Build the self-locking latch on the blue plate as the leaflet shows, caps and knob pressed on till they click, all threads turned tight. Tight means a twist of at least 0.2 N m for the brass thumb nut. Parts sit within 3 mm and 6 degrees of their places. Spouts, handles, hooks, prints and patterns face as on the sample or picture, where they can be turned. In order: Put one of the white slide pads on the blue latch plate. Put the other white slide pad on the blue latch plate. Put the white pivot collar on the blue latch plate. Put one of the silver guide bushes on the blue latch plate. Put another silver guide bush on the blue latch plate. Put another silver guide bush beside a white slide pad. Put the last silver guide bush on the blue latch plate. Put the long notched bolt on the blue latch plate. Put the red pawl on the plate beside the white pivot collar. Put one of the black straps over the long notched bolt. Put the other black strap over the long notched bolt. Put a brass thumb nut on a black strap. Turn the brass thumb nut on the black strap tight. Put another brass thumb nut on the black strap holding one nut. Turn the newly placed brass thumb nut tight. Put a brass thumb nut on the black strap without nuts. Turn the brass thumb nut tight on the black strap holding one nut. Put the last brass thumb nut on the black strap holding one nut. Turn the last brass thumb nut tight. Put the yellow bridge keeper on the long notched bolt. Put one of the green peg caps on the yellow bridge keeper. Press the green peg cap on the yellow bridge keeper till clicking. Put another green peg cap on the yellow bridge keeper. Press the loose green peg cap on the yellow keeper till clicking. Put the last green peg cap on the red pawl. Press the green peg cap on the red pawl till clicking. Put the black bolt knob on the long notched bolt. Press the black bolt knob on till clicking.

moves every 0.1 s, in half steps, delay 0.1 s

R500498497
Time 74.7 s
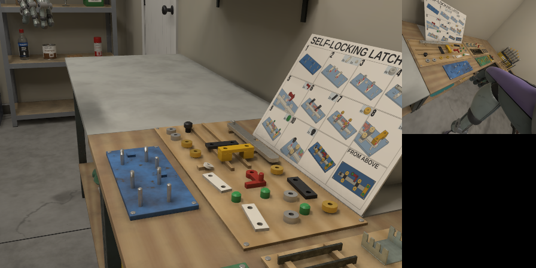C520 R404526495500600500572500431093t515490622i521603619m504605623r487605619l472601598e364481494

B504502500
B513506500
B525512500
B538517500
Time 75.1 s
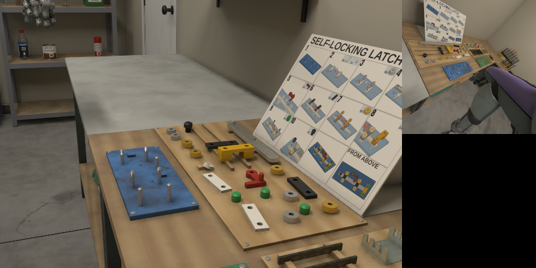C520 R407526494500600500572500431093t515490622i521603619m504605623r487605619l472601598e366481493

B548522500
B555525500
B557527500
B558527500
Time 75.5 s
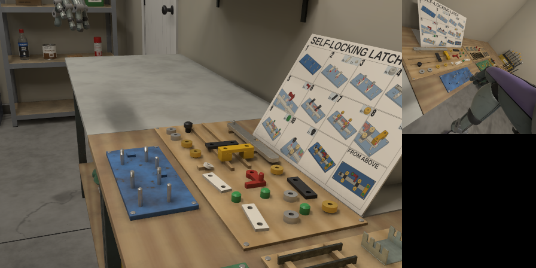C520 R429526486500600500572500431093t515490622i521603619m504605623r487605619l472601598e385481486

B556526500
B550523500
B541519500
B529513500
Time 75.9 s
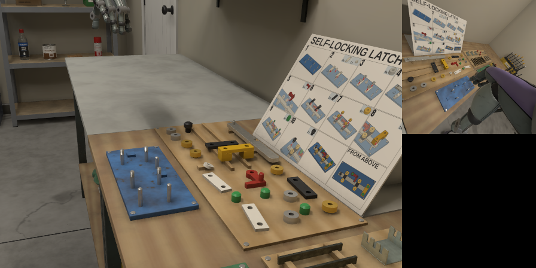C520 R454526478500600500572500431093t515490622i521603619m504605623r487605619l472601598e413481477

B516507500
hold
hold
hold
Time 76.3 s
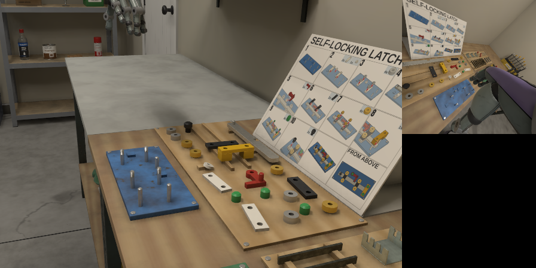C520 R457526476500600500572500431093t515490622i521603619m504605623r487605619l472601598e417481475

hold
hold
hold
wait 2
R500500497e503502503
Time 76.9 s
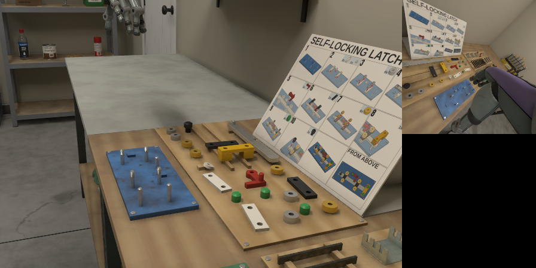C520 R457526477500600500572500431093t515490622i521603619m504605623r487605619l472601598e417481475

Re500500503
Re501498501
Re501498501
Re501494501
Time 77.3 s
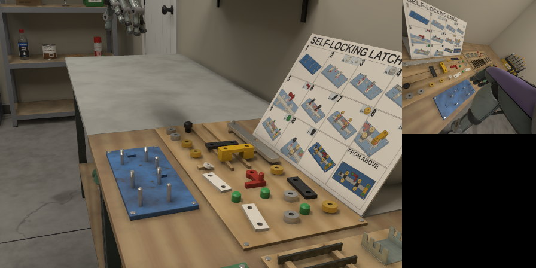C520 R457526476500600500572500431093t515490622i521603619m504605623r487605619l472601598e417480475

Re501494501
Re499494501
R499498499e501496501
Re501496501
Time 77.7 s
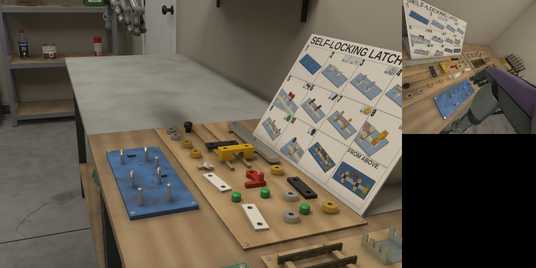C520 R457526476500600500572500431093t515490622i521603619m504605623r487605619l472601598e417479475

hold
hold
hold
hold
hold
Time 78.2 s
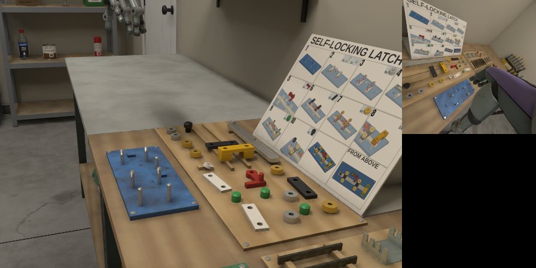C520 R457526477500600500572500431093t515490622i521603619m504605623r487605619l472601598e417479475

hold
Rm500499500
Ri498500500m500485501r500493502l500498501
Ri496500500m500461494r500464501l501481507
Ri495500500m501442477r501441485l504457503
Rm502447465r503437465l509439482
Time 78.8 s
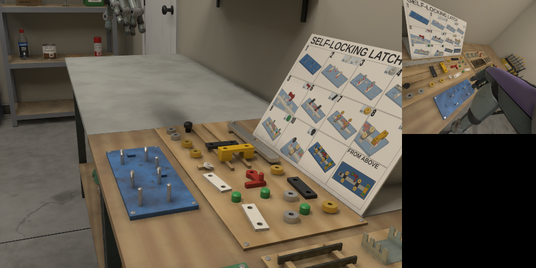C520 R457526477500600500572500431087t515490622i519603619m504580622r487585623l472592603e417479475

Rm502468470r505459461l509450468
Ri499500500r503482470l507472469
Rm501497493r501497490
Rm500499497r500499493l502498494
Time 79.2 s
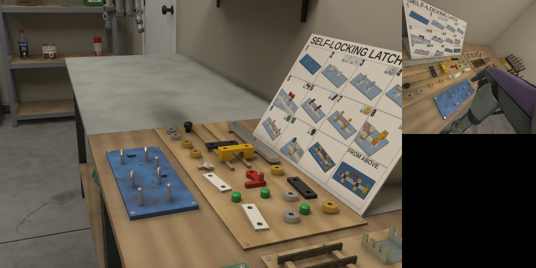C520 R457526477500600500572500431065t515490622i516603619m506537588r491532581l481533573e417479475

R503502491500498500500t500504500i500497501l501499497
R510508484500496500500t500507500i500494502
R520518470501490499500t500510500i499491503
R533530454503484497500t500511500i499490503
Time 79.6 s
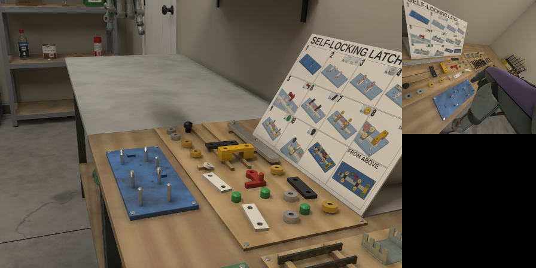C520 R459527475500600500574500432058t515495622i516599620m506537587r491532578l482532570e417480474

R547542437503478497500t500511496i499489497
R557552422503474497500t500512489i500489491
R564556415504472498500t500510487i501489486
R566558413506470497500t501509488i502490486
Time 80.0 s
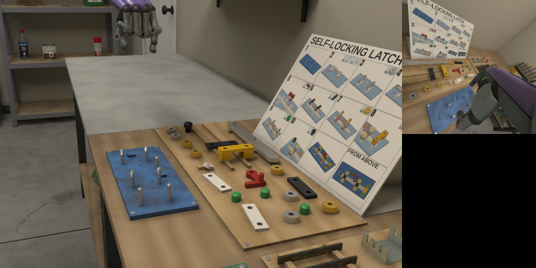C520 R470537461501600502584500446034t515511613i515584614m506537587r491532578l482532570e423489456

R566558413504470496500t501508492i502490491
R564560412504470496500t501508495i501495496
R566560411503470497500
R567558412504470498500t500504498i500497500
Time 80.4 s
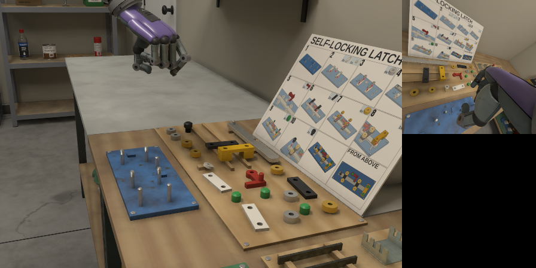C520 R483549444501600505593501464020t517521605i517575605m506536587r491532578l482532570e432498437

R566558413506470497500t500504499i500494498m500500499r500499499
R566560413506470497500t501513497i502484494m500498496r500499496l501500497
R566560413506470497500t500502500i500498500m501500500r500500499l501500500
R567560415504472498500t500498500i499503501m500500501
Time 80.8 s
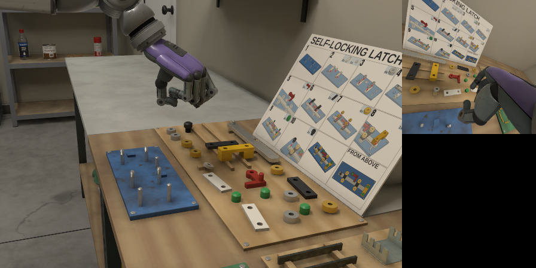C520 R494559430501600508598501482007t517528603i518566602m506535585r491531577l482532569e440506423

R566560413504472498500i499508503r500500502
R566558413504470498500r500500501
R566558413504470498500
R564562415504472498500
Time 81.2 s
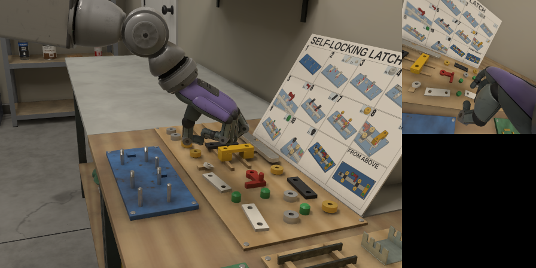C520 R507571414499599511600501502015t517523604i517572605m506536586r491531578l482532570e453516404

R556562426504474498500
R545562438504478498500
R531552458501486499500
R516540477500492500500
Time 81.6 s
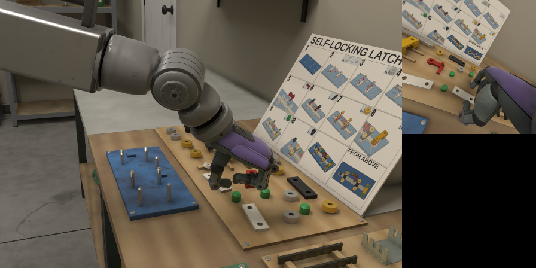C520 R518584400497599514598500518016t517523604i517572605m506536586r491531578l482532570e466527387

R505522491
hold
hold
hold
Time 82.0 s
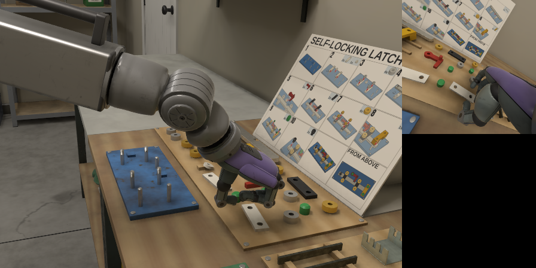C520 R519588398497599514598500520016t517523604i517572605m506536586r491531578l482532570e470532383

hold
hold
R499498499
R497496497
R496496499
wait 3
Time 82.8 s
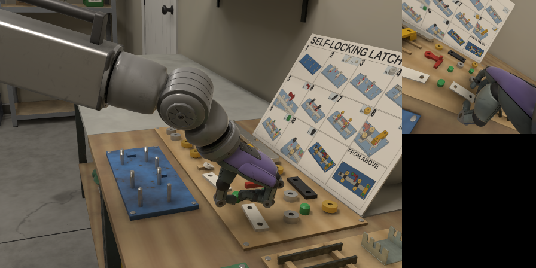C520 R519588398497599514598500520016t517523604i517572605m506536586r491531578l482532570e469532383

R507504504
R513514510
R519532512
R519544512500500497500
R514542508
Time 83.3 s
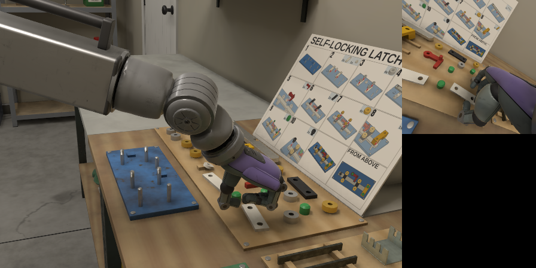C520 R522592400497599514598501520016t517523604i517572605m506536586r491531578l482532570e473537385

R504532504
R500518500
R497512500
Ri499500501
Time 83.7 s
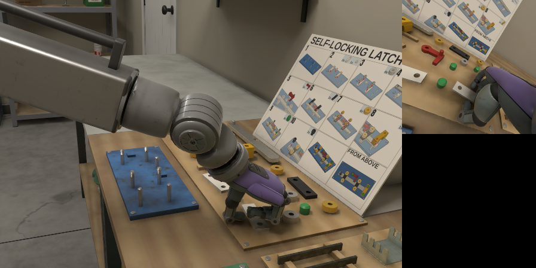C520 R523597401498599514598499520016t517523604i518572605m506536586r491531578l482532570e474541386

hold
R499512499
Rt501499501
hold
R499510499
R499504499
R499500499t501503501i500498501
Rt501507500i501494500
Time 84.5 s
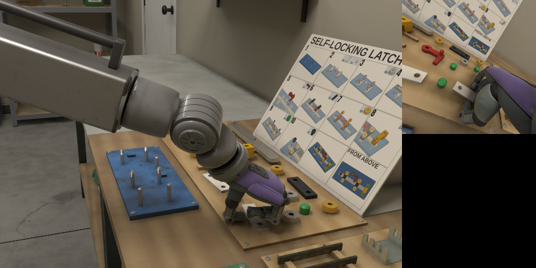C520 R523597401498599513598499520015t517523604i517572605m506536586r491531578l482532570e474541386

Rt501510500i501491500
R496500499t500510500i501489499
Rt500502500i499500500
Rt500499499i500499499m500499497r500499496l501500498
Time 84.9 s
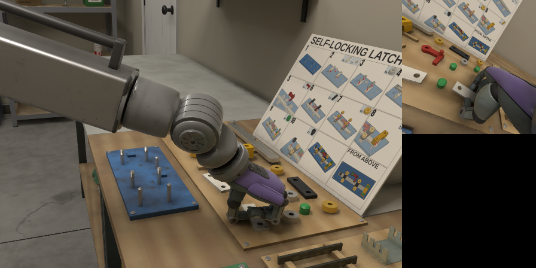C520 R523597401498599514598499520006t517530604i518565605m506536586r491531578l482532570e474540386

Rm500498496l501499496
Rt500501499i500496499m500498496r500499496
Rm500498496r500499496l501499496
Rt500503499i500497499m500498496r500499496l501500497
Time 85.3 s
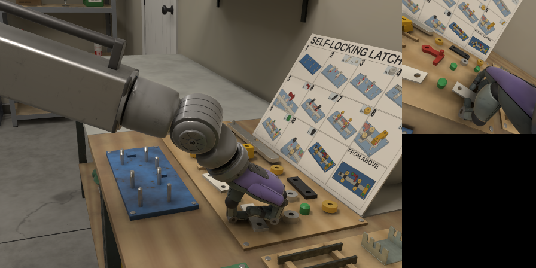C520 R523597401498599514598499520006t517529603i518565604m506534583r492530575l483531567e474541386

Rm500499496r500499496l501500497
Rm500499496r500499496l501500498
Rr500499496l501500498
hold
Rt500501499m500501498r500500497
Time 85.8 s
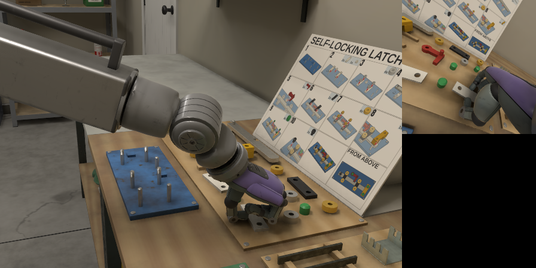C520 R523597401498599514598499520003t518530604i518565604m506532577r492529570l483531562e473540386

Rt500501500m500501500r500501498l500500501
Ri500497499r500501499l500500502
Rm500500502r500501500
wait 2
R499496499t500502499
R499490499m500500499
R499482499r500500498l501500500
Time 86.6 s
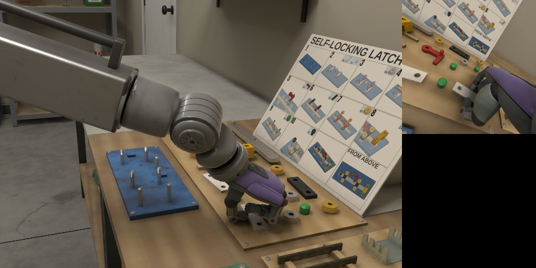C520 R523597401498599514598500520004t518530604i518565605m506533578r492530570l483531562e473540386

R497470500t500503499i501496499m500500498
R496448502500502500500
R490428504500506500500t500502499i500497499m500501500
R479428510500516500500m500500501r499500500l501501501
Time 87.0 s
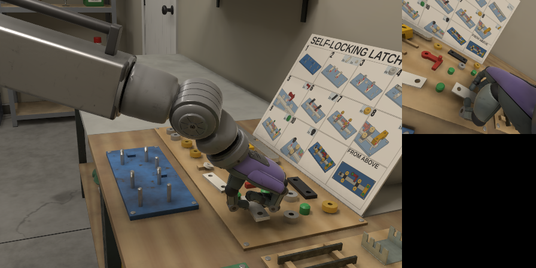C520 R523590401498599514598500519003t518530604i518564605m506533576r492530569l483530562e473536386

R466444515500526500500m500500502
R455464521500534500500l500501502
R448482525500540500500
R444494527500542500500
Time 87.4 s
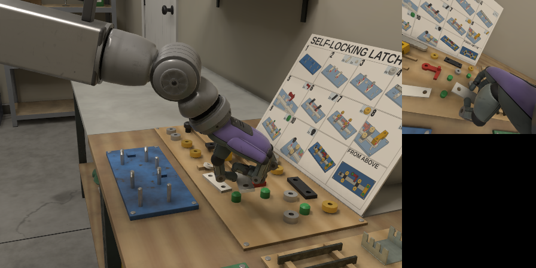C520 R515580405501599514600500497003t518530604i518564605m506533578r492530570l482531563e462525394

R445498525500542500500
R445498525500542500500t500503498
R445498525500544500500m500500499r500499498l501500500
R445498525500544500500l501500499
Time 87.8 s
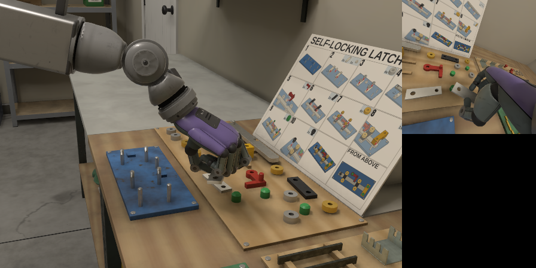C520 R505580410505599513595499469003t518530604i518565605m507533578r492530570l482531563e450525405

R447498527500544500500m500500498r500499497
R447498527500544500500
R447498527500544500500
R445498525501542501500
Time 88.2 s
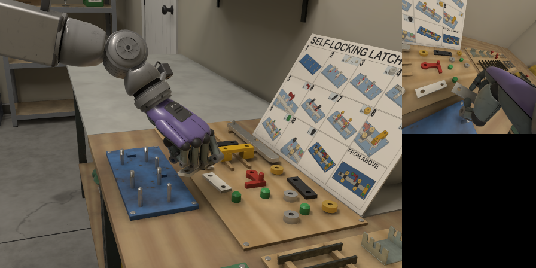C520 R496580415508599511584499446003t518530604i518565605m507533576r492529569l482531561e443525414

R444500527501542501500
R445500525500542500500
R447500527499542501500
R447500527500544503500
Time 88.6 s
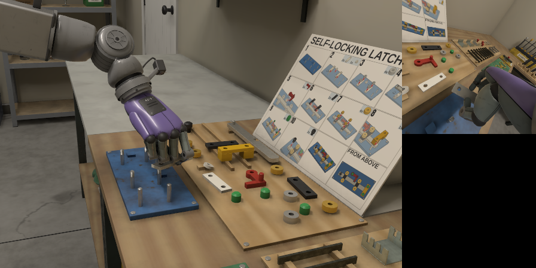C520 R484580421512599508563499422003t518530604i518565605m507533576r492529569l482531561e435525427

R447502527501542501500
R451506522501538501500
R458512521501532501500
R471516513500524503500
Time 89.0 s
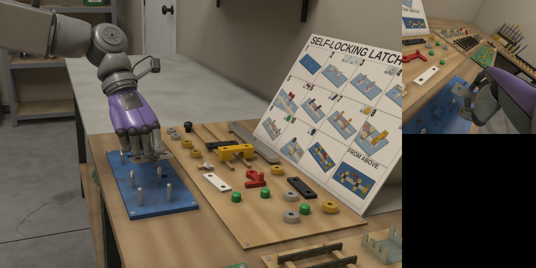C520 R476581425514599505543499410003t518530604i518565605m507533576r492529569l482531561e432525434

R483518509500514503500
R492512503m500500501r500500499
R496506502501502501500r500501500l501500502
Rm500500502
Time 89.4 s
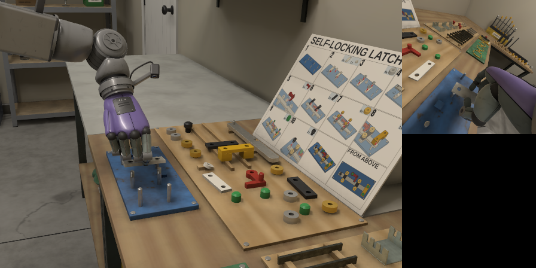C520 R473584426513599504534499406003t518530604i518565605m507533576r492529569l482531561e431527438

hold
hold
R500498497
hold
R501498496
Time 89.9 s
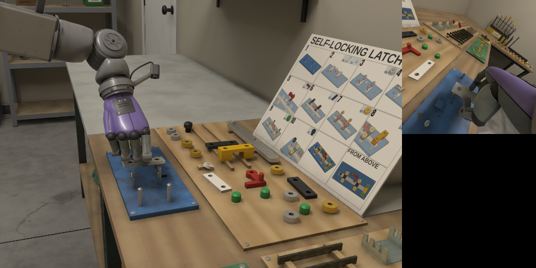C520 R473584426513599505534500406003t518530604i518565605m507533578r492530570l482531562e431528438

hold
hold
hold
R499500499503502500500
R501502499507502501500
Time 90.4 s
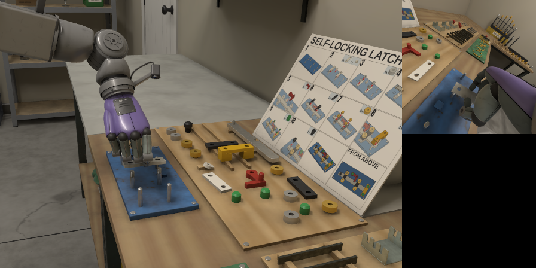C520 R473584426513599505534500406003t518530604i518565605m507533578r492530570l482531562e432528438

R501504499513502501500
R504504498517504502500
R501504499514504502500
R501504499511502503500
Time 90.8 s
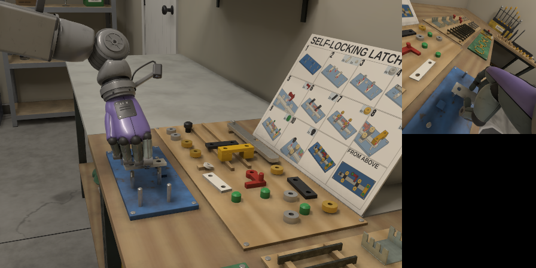C520 R474585427512598514532509406003t518530604i518565605m507533578r492530570l482531562e433527435

R500504500
R501504499
R499506499
R499508499499500501500
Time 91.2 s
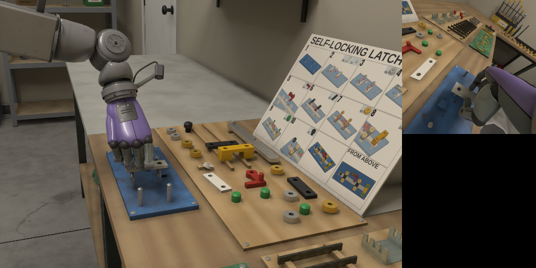C520 R474586427511598516532512406003t518530604i518565605m507533578r492530570l482531562e434527434

R499510499497500506500
R500510500496500513500
R501510499495500517500
R501510499495498520500
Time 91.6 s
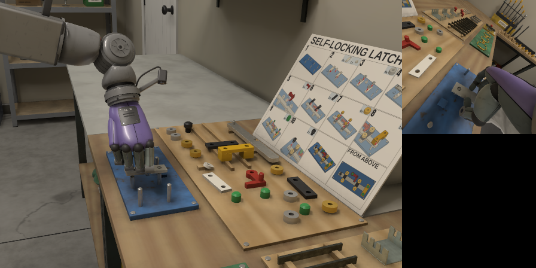C520 R474588427506599514531512406003t518530604i518565605m507533578r492530570l482531562e435528434

R501510499493498519500
R500510500493498519500
R500512500493500519500
R501512499495500520500
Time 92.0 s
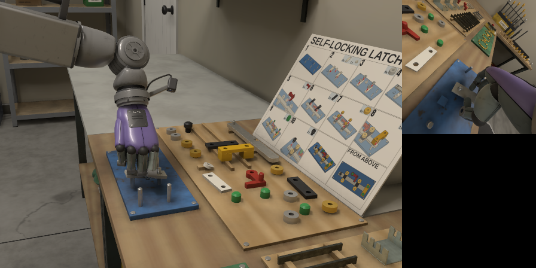C520 R473591427491599510530512405003t518530604i518565605m507533578r492530570l482531562e443531437

R501512499495498520500
R501510499495498517500
R501510499495498514500
R501508499497500511500
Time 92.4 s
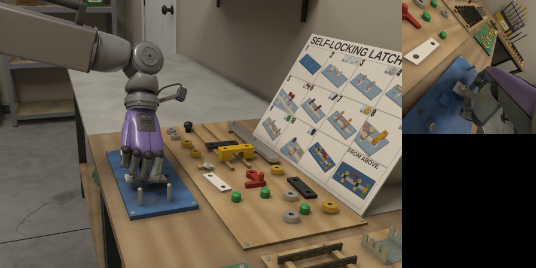C520 R473593427481598506530512405003t518530604i518565605m507533578r492530570l482531562e448532439

R501506499499500507500
hold
hold
Rt500502499i500498500r500499500
Rt500501500i500499500r500499500
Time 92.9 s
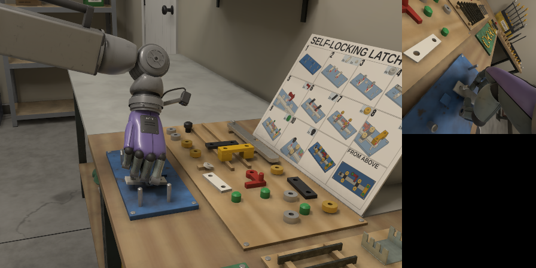C520 R473593427477597505529512405003t517530604i518565605m507533578r492530570l482531562e451533439

R499498499t500499500i500501500r500500499l500500499
R499494499r500501499l500500499
R499486499t500499500i500501500l500500499
R500474500t500499500m500501502r500500502l500500502
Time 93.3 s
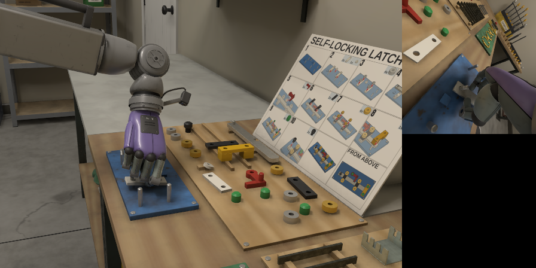C520 R473593426477597505529512405004t517530604i518566605m507533578r492530569l482531562e451533439

R500456500499496499500t500496500i499504500m500501503r500500505l500501506
R503442500499492499500t500494500i499506500m500501503r499500505
R508446500500484497500m500501503r499500505l500501506
R514458500501476496500m500501503r499501503
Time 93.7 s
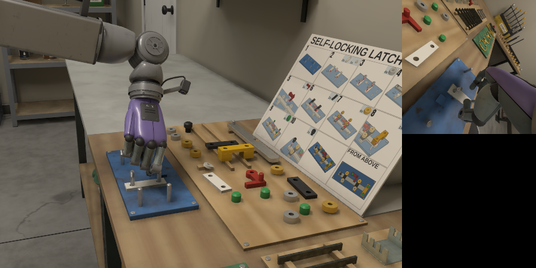C520 R474586427477597504532511406010t517526604i517569605m507534580r492530574l482531566e450527440

R518476501501468493500m500501503r500501503l500501502
R521488501501464490500m500501503l501501502
R523496502501462490500m500501503
R523498499503460491500m500501503
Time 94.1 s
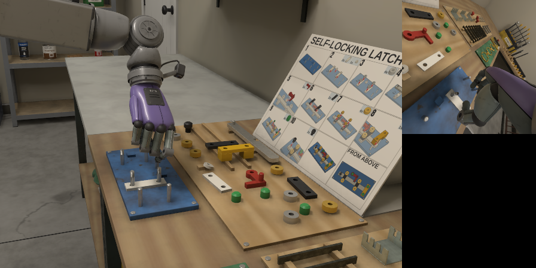C520 R477580427480598501550510414015t517523604i517572605m507535583r491531578l482532569e447522439

R523498499503460491500
R523498499505460491500
R523498502505460491500
R521498501505460491500
